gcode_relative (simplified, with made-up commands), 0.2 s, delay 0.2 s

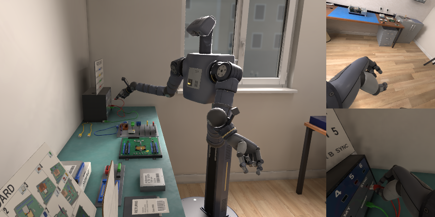R 292 -872 125, 67 -30 -68, -40 -92 1, 1, tips 14 34 124, 16 56 126, 6 45 63, -10 43 56, -22 42 51. L 339 647 170, 37 62 -70, 92 -34 19, 17, tips 15 -24 124, 15 -69 125, 6 -43 74, -9 -40 65, -22 -39 59. Base. Camera 980 1168 577, -48 -84 -25, -87 49 1

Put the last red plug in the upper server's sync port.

T1 G91 G1 X0.9 Y-1.1 Z-0.8 A0.0 B0.0 C0.0 S0.0
T2 G91 G1 X0.0 Y0.0 Z0.0 A0.0 B0.0 C0.0 S16.8
